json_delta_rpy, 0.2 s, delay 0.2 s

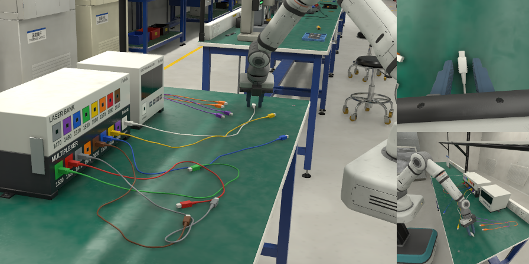R 685 -228 17, 30 -40 -86, -80 -59 0, 28. Base. Camera -304 1319 521, 59 -74 -32, -78 -63 3

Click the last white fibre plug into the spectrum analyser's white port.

{"arm": {"grip": 0.00}}
